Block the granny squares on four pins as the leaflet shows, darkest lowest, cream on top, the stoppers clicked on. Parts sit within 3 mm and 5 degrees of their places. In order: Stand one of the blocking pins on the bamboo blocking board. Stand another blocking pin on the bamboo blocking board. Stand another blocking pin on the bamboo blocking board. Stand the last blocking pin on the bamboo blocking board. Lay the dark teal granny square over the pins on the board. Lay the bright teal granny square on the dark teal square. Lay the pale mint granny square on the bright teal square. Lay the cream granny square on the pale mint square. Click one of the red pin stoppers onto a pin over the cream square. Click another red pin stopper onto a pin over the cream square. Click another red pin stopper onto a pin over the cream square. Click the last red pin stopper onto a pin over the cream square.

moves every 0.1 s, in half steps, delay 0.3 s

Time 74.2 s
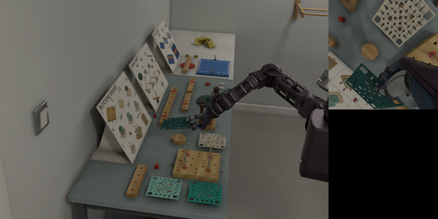C527 R531711642402516515516599501001t513532605i519546606m506545605r492534550l482533545e622661668

R566514409503498512500
R572522421503498512500e463508472
R571534437503498512500e458494460
R558540455504500510500r499501499e456490456
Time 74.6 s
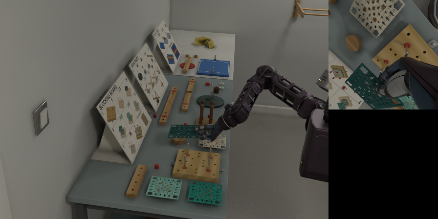C527 R541711621401507514508600504001t513532605i519546606m505545606r492534548l482534543e615662664

R535542474504500508500e462496460
R514532491e477502475
Re491500488
hold
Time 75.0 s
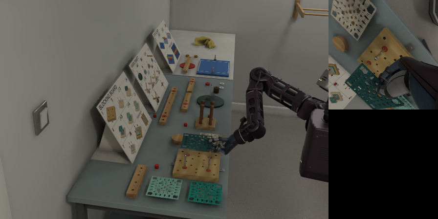C527 R553718610401499513500600506001t513532605i519546606m505545606r492535547l482535543e607662657

hold
R500500496
R500502496
R502510496502502496500e491496488
